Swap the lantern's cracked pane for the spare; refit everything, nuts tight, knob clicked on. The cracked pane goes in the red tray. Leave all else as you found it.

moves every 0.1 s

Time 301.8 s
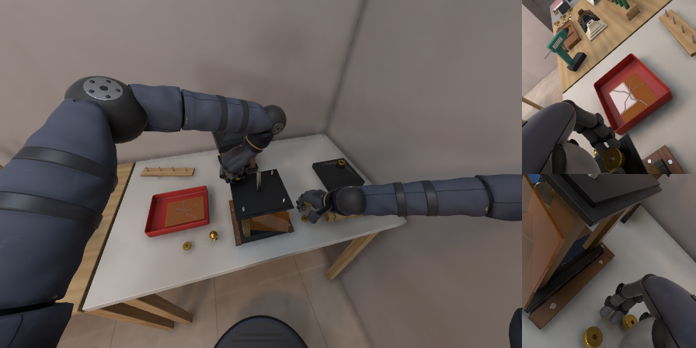C545 R538638337500600500454500589037t514521624i524573625m507572625r490540566l479540560e615552288 L477604350500600500598500522017t515469624i523436625m506437624r490460563l479461557e439531314 E500545

L498499500500538500500i498514495m500512495e489484495
L498499499500552500500t502473490r500500497l500500498
L498499500500555500500t502475491i498512496m500511496r500499497l500500498
L498499500500556500500t501478492i499510497m500508497l500499498e466484489
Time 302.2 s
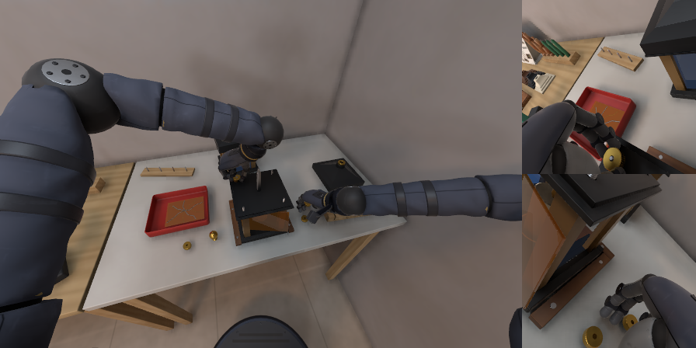C545 R538638337500600500454500589037t514521624i524573625m507572625r490540566l479540560e615552289 L477604350500600500591500458017t515469624i523437625m506438624r490460559l479461554e431525312 E500545

L499500500500556500500t501482494i499508498m500506498r500499498l500499498
L499500500501556500500t500485496i499506499m500504499r500499498e456492486
L499499501501556499500t500488497i499504499m500503499l500499499
L499500501500556499500t500490497r500499499l500499499e451502482
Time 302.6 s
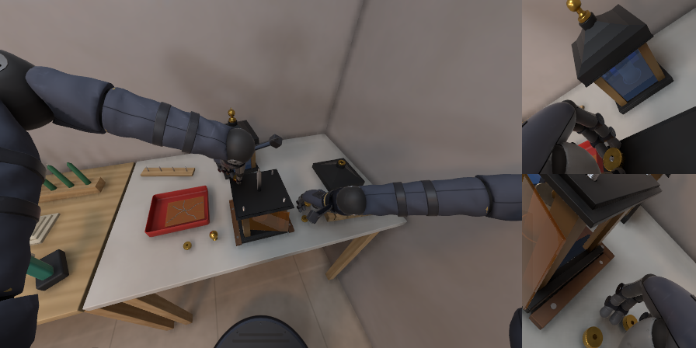C545 R538638337500600500454500589037t514521624i524573625m507572625r490540566l479540560e615552289 L477604350500600500541500409018t515469624i524436625m506437625r490459557l479460552e414522306 E500545

L499500500500555500500t500492498i499503499m501502499l500499499
L500500500501551500500t500493498r499499499l500499499
L500500500500544499500t500490498i499505499m500503499l500499500e473502485
L500500500500540499500t500486496i499507498m500506498e484496488
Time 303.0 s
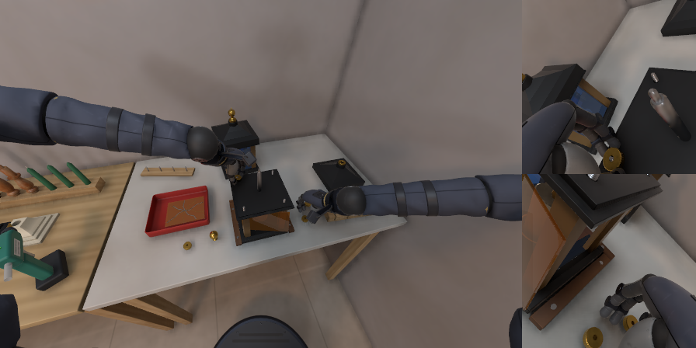C545 R538638337500600500454500589037t514521624i524573625m507572625r490540566l479540560e616552289 L477604350500600499460499408019t515470624i523435625m506436625r490458556l478458551e399524299 E500545

L500500500500536499500t500484495i499509498m500507498r500499500
L500500500500532499500t500486496i499508498e487514497
L501500500501530499500e483531501
L501500500501531500500t501488497i499505498m500505498e483545504
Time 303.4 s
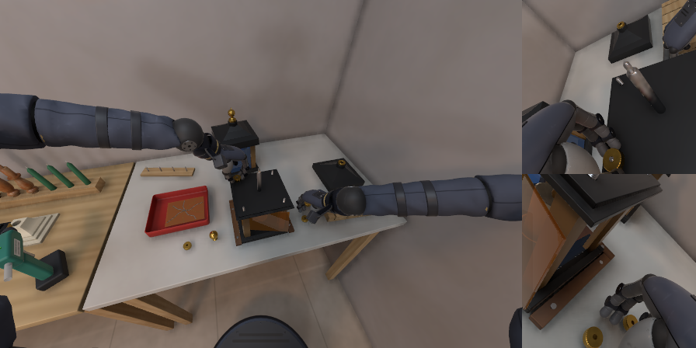C545 R538638337500600500454500589037t514521624i524573625m507572625r490540566l479540560e615553289 L477604350500600500422500437018t513470624i523437625m506437625r490457556l478458551e393529297 E500545

L500500500500534500500t501490498i500504499m500504499e488551506
L500500500500536500500t501493498i500502499m500502499e496551508
L501500500500539500500t501494498e506547511
L500500500500545500500t501495499i500502500m500501500r500501502l501501501
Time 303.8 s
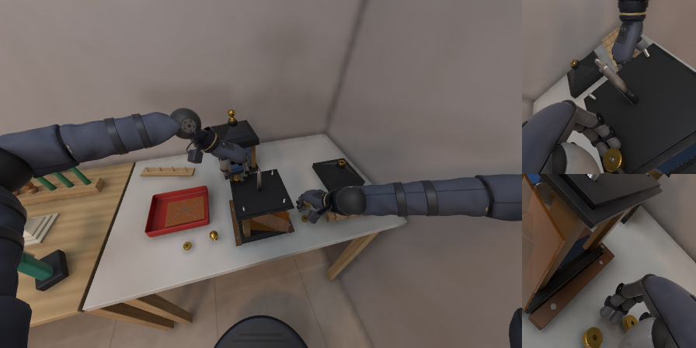C545 R538638337500600500454500589037t514521624i524573625m507572625r490540566l479540560e616552289 L477604350500600500401500484019t514470624i524436625m506436625r490457556l478458551e391549301 E500545

L500500500500552500500m500502500l501501502
L501500499500555500500t501490498i499505499m500505499r500501502
L501500499500556500500t501488497i499507498m500507498
L500500499500556500500t501490497i499504498m500504498r500499499l500500499e551497522
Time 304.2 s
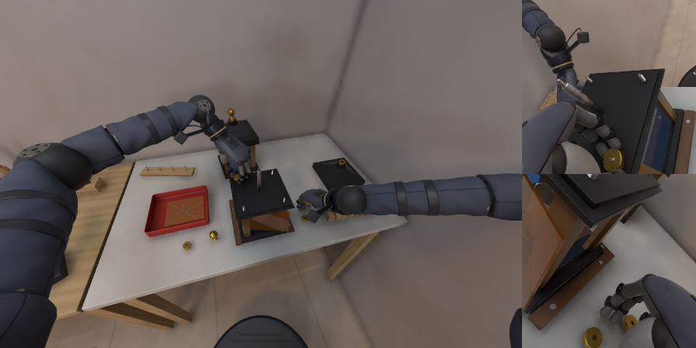C545 R538638337500600500455500589037t514521624i524573625m507572625r490540566l479540560e616552288 L477603350501600500419501558019t514470625i524437625m506437625r490458559l479459553e406557310 E500545

L500500499501555500500t500492498i499502499m500502499r500499498
L500500499501555501500t500494498m500501499r500500499e552492515
Re499500500 L500500499501556502500t500495499r500501501l501500501e550486511
L500499499501556502500t500492498m500502499e544478506
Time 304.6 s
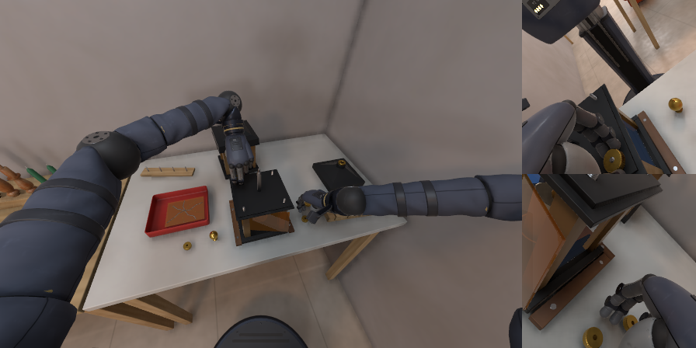C545 R538638337500600500455500589037t514521624i524573625m507572625r490540566l479540560e615552288 L477604350502600500486501599020t515471625i523436625m506437625r490458558l478459552e427554316 E500545

L500499499501550501500t500487497i500504499m500503499e535473503
L499499500501531501500t499483495i500506498m500505498r500499499l500500499
Lr500499498
Lt497484495l500499498
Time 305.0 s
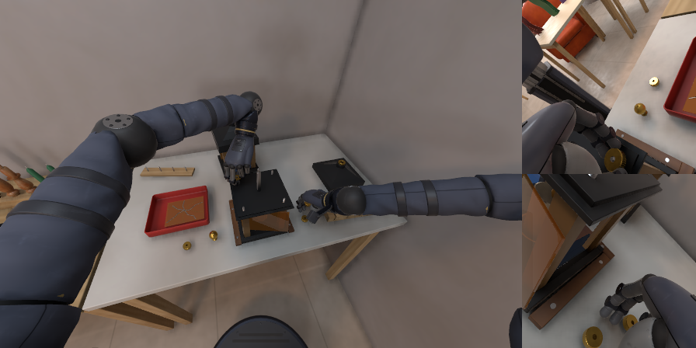C545 R538638337500600500454500589037t514521624i524573625m507572625r490540566l479540560e615552289 L477604350502600499533500594018t517471625i524437625m506438625r490458558l479459552e436547317 E500545

Lt497485496i499505499m500504499r500499498
Lt498490497i499504499m500503499r500500499
Lt500497500i500501500m500501500r500500501l500501501
Lt501501500i500499500m500499500l500501501
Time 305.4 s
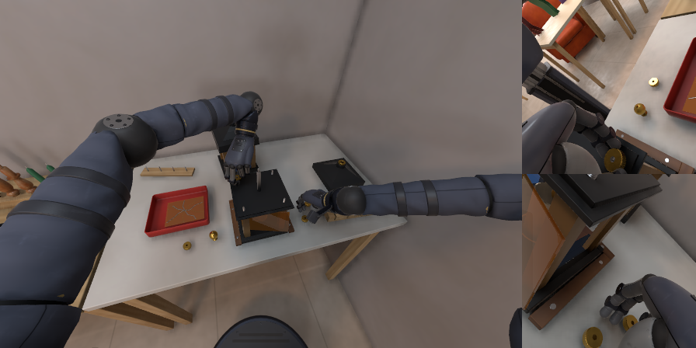C545 R538638337500600500454500589037t514521624i524573625m507572625r490540566l479540560e615552288 L477604350501600499533500594019t516471625i524436625m506437625r490457556l478458551e436547317 E500545

Lt500502500i500498500m500498500
Lt500503500i500496500m500496500
L499500500t500503500m500496500
L499500500500500501500i500499500
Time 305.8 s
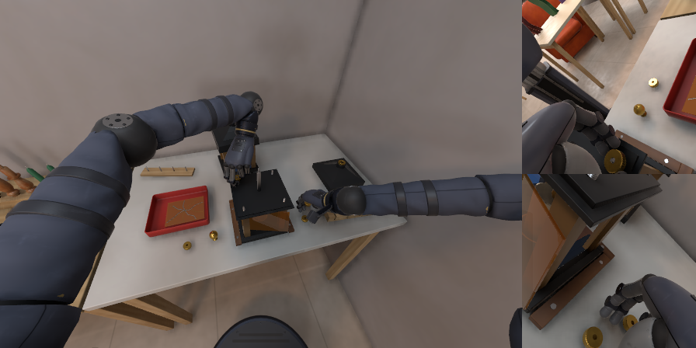C545 R538638337500600500454500589037t514521624i524573625m507572625r490540566l479540560e615552289 L477604350501600500533500594026t517475625i524433625m506434625r490457557l478459552e436547317 E500545

Lt499502499i500499500m500498500r500502503l501501502
L500500500t499501499i500499500m500498500r500502504l501503503
Lr500500504l501501505
L500500500500495500500t499500500i500499500r500500504
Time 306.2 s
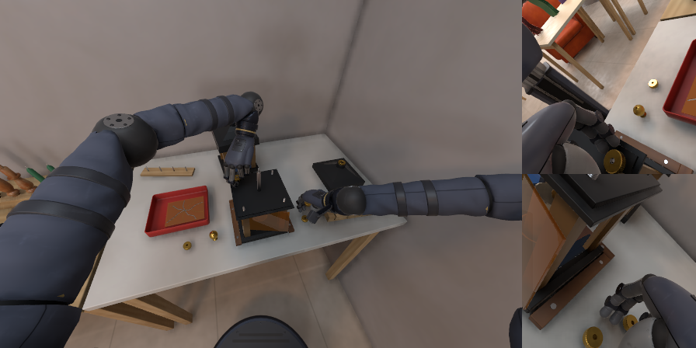C545 R538638337500600500454500589037t514521624i524573625m507572625r490540566l479540560e615552289 L477604350500600500533500594030t516476624i524432625m506431625r490459561l479461555e436547317 E500545

L500500500500475500500l500500502e488501499
L500500500501456500500l500500502
L499500500500446500500r500500502e461503495
L498500500500444499500l500500502
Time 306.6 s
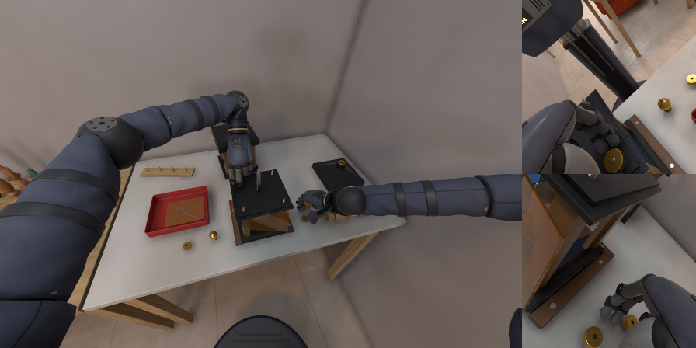C545 R538638337500600500454500589037t514521624i524573625m507572625r490540566l479540560e615552289 L477604350499600500480500598030t515476624i524431625m506431625r490459564l479461558e427548316 E500545

L499499500500444499500e448498487
L500499499500450499500r500501501
L500499499500469499500
hold
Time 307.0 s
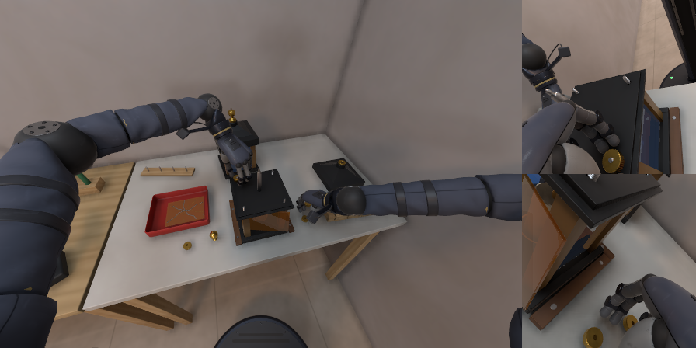C545 R538638337500600500454500589037t514521624i524573625m507572625r490540566l479540560e616552289 L477604350500600500424500565030t515476624i524431625m506431625r490460566l479461559e410547311 E500545

L501500500500498499500e498496499
Lt500495500i500504500m500504500e500497500
hold
Lt500495500i500504500m500505500
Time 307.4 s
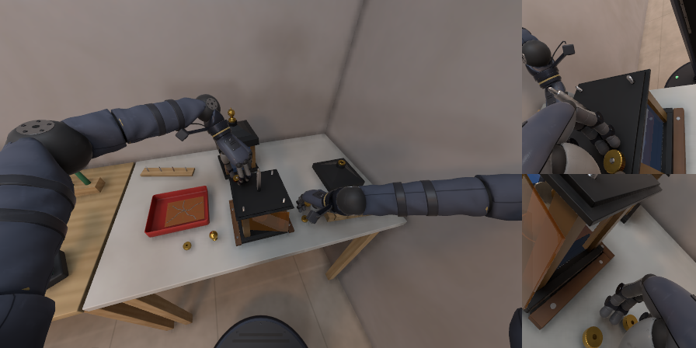C545 R538638337500600500455500589037t514521624i524573625m507572625r490540566l479540560e615552289 L477604350500600500423500563024t515473624i524434625m506434625r490460566l479461559e409546311 E500545

Lt500499500i500499500m500499500
Lt501486496i499505499m500505498r500500499l500500499
Lt504467486i497515495m499515493r500500497l501500498
Lt507453472i496524490m499523488l501500497
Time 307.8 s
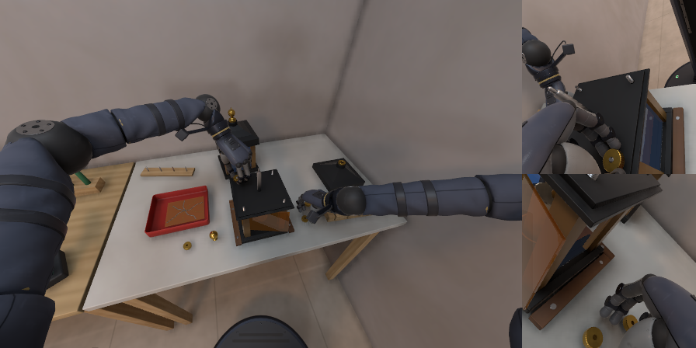C545 R538638337500600500454500589037t514521624i524573625m507572625r490540566l479540560e615552289 L477604350501600500423500563018t515470624i523437625m506436624r490460565l479461559e409546311 E500545

Lr500500497
L501499499500505500500t506455474i498524490m498523489r500500497l501500497
L500499499500525501500t505457476i499522491m496521490
L500499498500545501500t504462481i496518493m497519492r500500497l500499498e543502514
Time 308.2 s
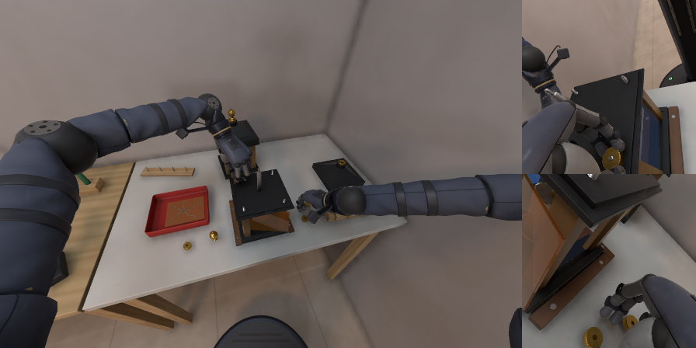C545 R538638337500600500454500589037t514521624i524573625m507572625r490540566l479540560e616552289 L477604350500600500432500574012t516467623i529443623m506436625r491460561l479461555e413547312 E500545

L502499498500554500500t503470486i492506497m499516493r500500497l500500498
L502499498500556500500t502477491i494505498m499512495l500500498e549498510
L502499498500557500500t498485495i497504499m502507497r499499497l500499498
L502499499500552501500t496492498i499503500m501504499r500500498l500499499
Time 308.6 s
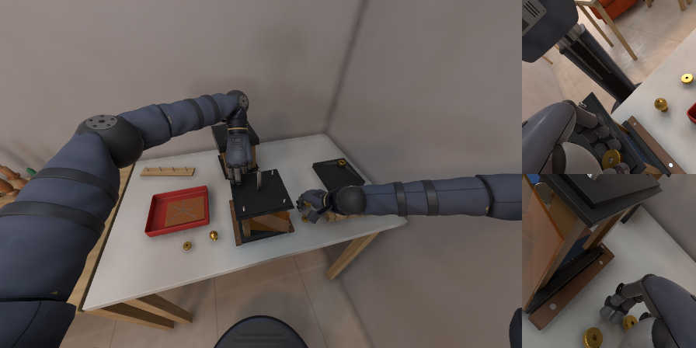C545 R538638337500600500454500589037t514521624i524573625m507572625r490540566l479540560e616552289 L477604350501600500505500600015t522468623i523438625m506437624r490460558l479460553e432547317 E500545

L501499499500532501500t497497500i501501500m499501500r500500501l500500501
Lt497500500i501500500m499499500
L500500499500503500500t496501499i501499499m499497500
L501500499t496503499i501497499m499496499
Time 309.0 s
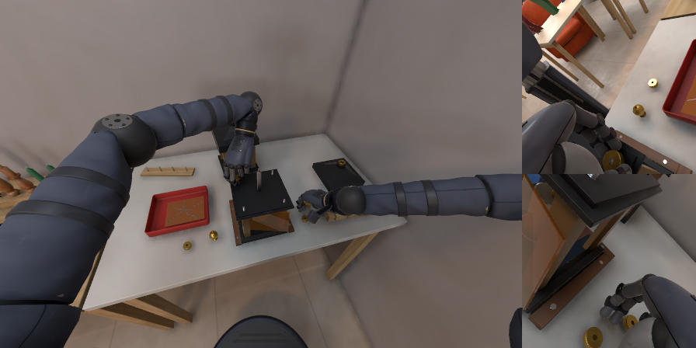C545 R538638337500600500454500589037t514521624i524573625m507572625r490540566l479540560e616552289 L477604350500600500533500595018t522470624i524437625m504436625r491460559l479460553e436547317 E500545

Lt496504500i501495500m499496500
Lt495507501i500495501m501496501r500500503l500500502
Lt495506501i499496501m502497501r500500504l501501503
Lt497503500r500501503l501502503
